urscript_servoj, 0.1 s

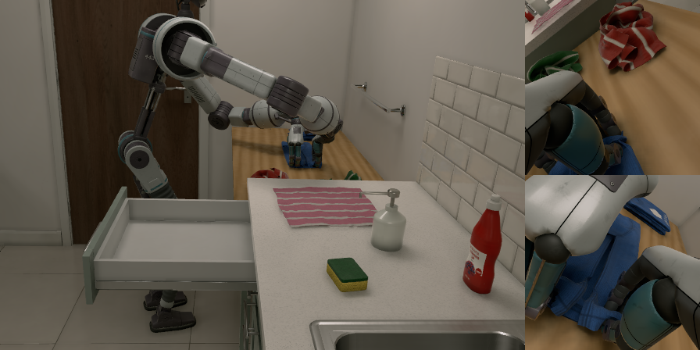R joints 85 59 -93 98 102 -37 -45, 648 -230 820, 2 3 -100, 35 94 4, 7, tips 23 46 151, 30 72 152, 6 75 153. L joints 55 9 -53 93 64 -83 -51, 544 -190 822, 1 -1 -100, 34 94 -1, 6, tips 22 -48 150, 29 -74 153, 6 -76 153. Torso joints 508. Base. Camera -419 -2109 1503, 37 87 -33, 93 -38 5
servoj([1.4912, 1.0320, -1.6215, 1.7155, 1.7853, -0.6412, -0.7892]) # right
rq_move(240) # right
set_thumb([0.023, 0.046, 0.151]) # right
set_index([0.030, 0.072, 0.152]) # right
set_middle([0.006, 0.075, 0.153]) # right
servoj([0.9632, 0.1615, -0.9274, 1.6167, 1.1225, -1.4485, -0.8948]) # left
rq_move(242) # left
set_thumb([0.022, -0.048, 0.150]) # left
set_index([0.029, -0.074, 0.153]) # left
set_middle([0.006, -0.076, 0.153]) # left
set_torso([0.508])
set_base([0.000, 0.000, 0.0000])

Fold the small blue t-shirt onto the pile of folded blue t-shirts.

servoj([1.4907, 1.0298, -1.6226, 1.7122, 1.7844, -0.6416, -0.7894]) # right
rq_move(255) # right
set_thumb([0.023, 0.051, 0.150]) # right
set_index([0.030, 0.070, 0.152]) # right
set_middle([0.006, 0.073, 0.153]) # right
servoj([0.9640, 0.1620, -0.9279, 1.6137, 1.1213, -1.4491, -0.8959]) # left
rq_move(255) # left
set_thumb([0.023, -0.050, 0.150]) # left
set_index([0.029, -0.071, 0.152]) # left
set_middle([0.006, -0.075, 0.153]) # left
set_base([0.000, 0.000, -0.0001])
